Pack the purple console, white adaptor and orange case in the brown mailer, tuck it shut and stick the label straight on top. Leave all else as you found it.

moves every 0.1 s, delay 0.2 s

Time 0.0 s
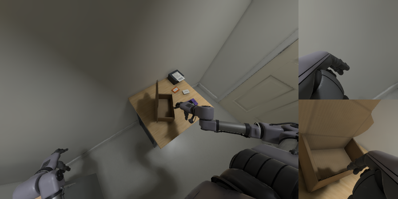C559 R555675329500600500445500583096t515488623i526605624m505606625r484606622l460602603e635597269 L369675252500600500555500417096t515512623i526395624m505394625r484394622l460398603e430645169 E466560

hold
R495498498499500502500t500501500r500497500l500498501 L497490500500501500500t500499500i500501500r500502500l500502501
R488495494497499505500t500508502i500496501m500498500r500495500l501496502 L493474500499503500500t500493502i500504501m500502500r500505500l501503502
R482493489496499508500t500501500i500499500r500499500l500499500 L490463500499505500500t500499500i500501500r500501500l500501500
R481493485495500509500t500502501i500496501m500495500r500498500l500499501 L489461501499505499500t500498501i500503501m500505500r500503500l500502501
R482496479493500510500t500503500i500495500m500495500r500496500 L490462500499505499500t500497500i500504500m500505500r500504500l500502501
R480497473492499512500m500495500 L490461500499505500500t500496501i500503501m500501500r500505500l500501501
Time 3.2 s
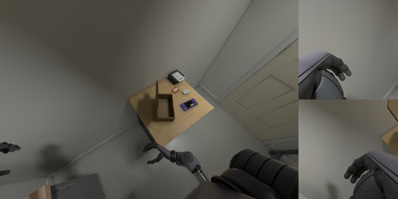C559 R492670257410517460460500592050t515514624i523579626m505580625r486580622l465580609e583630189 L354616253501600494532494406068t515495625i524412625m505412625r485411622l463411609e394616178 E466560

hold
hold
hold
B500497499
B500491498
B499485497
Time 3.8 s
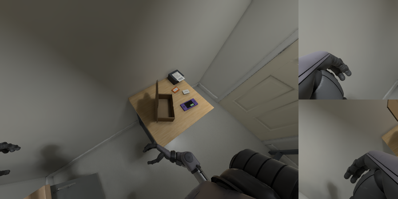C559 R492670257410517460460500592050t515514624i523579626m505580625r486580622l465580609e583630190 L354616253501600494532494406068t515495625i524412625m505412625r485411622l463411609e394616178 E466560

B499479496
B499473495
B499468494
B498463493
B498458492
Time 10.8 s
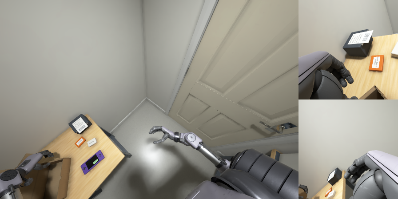C559 R501670284410517460460500592050t515514624i523579626m505580625r486580622l465580609e606636223 L337683252500600500515500401028t516474624i522431625m505430625r487428622l467427609e405630183 E466560

L500500500
L501508498
L502521494
L503528493r500502500l501502500
L502525496t500494499i500503500m500501500
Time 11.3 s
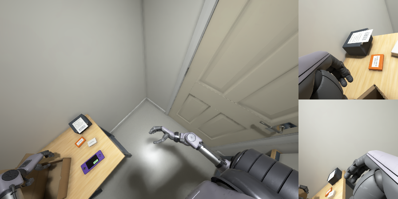C559 R501670284410517460460500592050t515514624i523579626m505580625r486580622l465580609e606636223 L337687250500600500515500401034t515477624i523428625m505429625r487428622l467427609e406630183 E466560

L501521499t500499500i500501500r500501500l500501500
L500519500t500497500i500504500m500504500r500503500l501503500
L500517500t500497500i500505500m500505500r500505500l501505500
L500515500m500505500
L500511500t500497500i500499500m500505500r500505500l501505500
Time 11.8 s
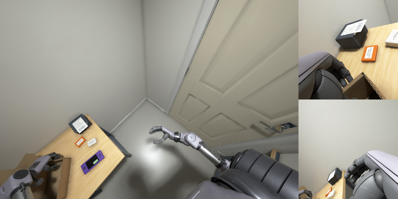C559 R501670284410517460460500592050t515514624i523579626m505580625r486580622l465580609e606636223 L338698249500600500515500401026t515474624i522432625m505432625r487433622l467432609e407631187 E466560

Lt500497500i500498500m500505500r500505500l501505500
Lm500505500r500505500l501505500
Lt500497500m500499500r500505500l501505500
Lt500497500r500505500l501505500
Lt500497500r500505500l501505500
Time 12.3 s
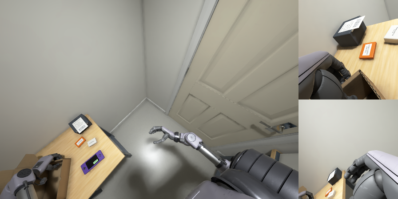C559 R501670284410517460460500592050t515514624i523579626m505580625r486580622l465580609e606636223 L338701249500600500515500401019t515469624i522432625m505438625r488440622l469439609e407631188 E466560

Lt500497500r500499500l501505500
Lt500497500r500498500l501505500
Lt500497500
Lt500497500l500501500
Lt500501500i500501500r500498500l499496500
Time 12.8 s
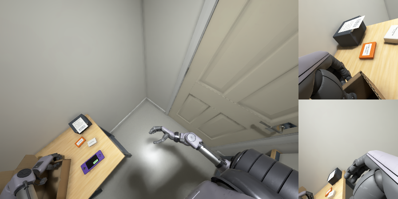C559 R501670284410517460460500592050t515514624i523579626m505580625r486580622l465580609e606636223 L338701249500600500515500401016t515465624i522432625m505436625r488441622l471446610e407631188 E466560

Lt501493498i500505499m500502499l498492500
Lt501486495i499509498m500504499
Lt502482493i499510497m500506498r500502499l499497500
Lr500503499
Lr500504499l500501499
hold
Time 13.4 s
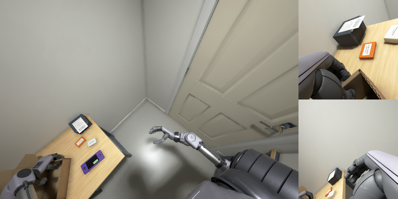C559 R501670284410517460460500592050t515514624i523579626m505580625r486580622l465580609e606636223 L338701249500600500515500401005t516458622i522437624m505438624r488440622l469440609e407631188 E466560

Ll500501500
L503500498500503500500l500499500
L509499495500507500500
L512499493500510500500l500501500
L514500491500512500500i499507498l499500500
L516500490500514500500
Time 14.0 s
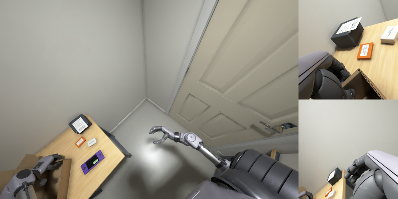C559 R501670284410517460460500592050t515514624i523579626m505580625r486580622l465580609e606636223 L341701248500600500506500400005t516458622i522437624m505439624r488441622l469440609e408632185 E466560

L519500487500517500500
L520500485500519500500
L520499483500519500500
L520500482500519499500
L520500480500519499500
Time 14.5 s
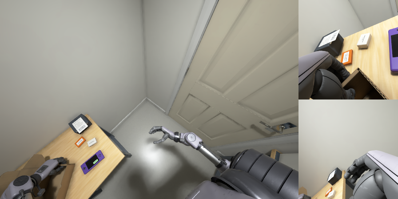C559 R501670284410517460460500592050t515514624i523579626m505580625r486580622l465580609e606636223 L350701241499600500477500403005t516458622i522437624m505439624r488442622l469439609e409633177 E466560

L517500481500518500500
L514500483499515500500
L511500486499512499500
L510500488500511499500
L508500490500509500500t500489496m500504499r500501500
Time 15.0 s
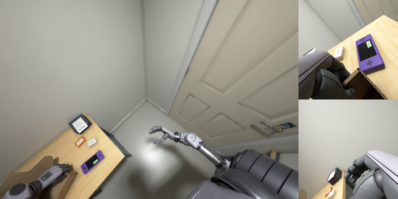C559 R501670284410517460460500592050t515514624i523579626m505580625r486580622l465580609e606636223 L359701232499600500448500415005t516458622i522437624m505439624r488442621l469439609e409632170 E466560

hold
L500500499
hold
hold
E508500
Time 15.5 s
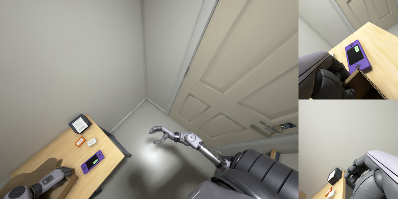C559 R501670284410517460460500592050t515514624i523579626m505580625r486580622l465580609e606636223 L362701228500600500440500420005t516458622i522437624m505439625r488442622l469439609e409632168 E466560

E531500
E564501
E597501
E619501
E625501
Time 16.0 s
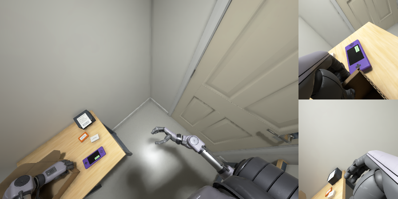C559 R511670281403517481481500598050t515514624i523579626m505580625r486580622l465580609e600636199 L363701257500600500424500435005t516458622i522437624m505439625r488442622l469439609e396632188 E479560

E613501
E585501
E550500
hold
hold
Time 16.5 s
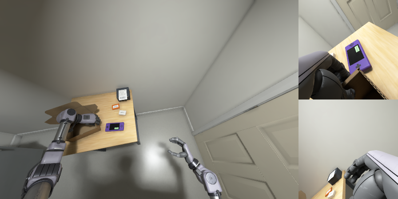C559 R531670267408517534535500594050t515514624i523579626m505580625r486580622l465580609e565636150 L393701323500600500401500484005t516458622i522437624m505439625r488442622l469439609e385632247 E510560

hold
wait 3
Lt500492497i500505499m500503499
Lt500498500i500501500m500501500r500501500
L500499500t500501500i500499500m500499500r500499500
L500497500l500499500
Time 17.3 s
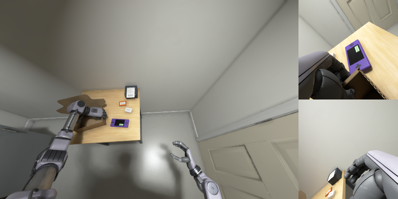C559 R532670266409517537537500593050t515514624i523579626m505580625r486580622l465580609e562636148 L395701326500600500401500487006t516459623i522436625m505439625r488442622l469439609e385632250 E512560

L500492500t500499500i500501500m500501500r500500499l500499500
L500483500t500499500i500501500m500501500r500500499
L500475500t500501500i500498500m500498500r500497500l499497500
L502469500500498500500t500503499i500496500m500496500r500496501
L505469499500495499500t500500499i500499500m500499500r500499501l500499500
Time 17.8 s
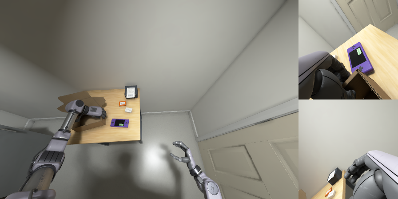C559 R532670266409517537537500593050t515514624i523579626m505580625r486580622l465580609e562636148 L395694326500600500401500487009t516461623i522435625m505438625r488440621l469438609e381629248 E512560

L508479498500491499500t500506500i500497500m500497500r500496500l499497500
L510490498500487500500t499508501i500497500r500495500
L513495498500486500500t499512501i501493500m500494500r499492500l499494500
L513497498500486499500t500507501i500496500m500497500r500497500l499497500
L512497498500487499500t500508501i501494500m500495500r500496500l499495500
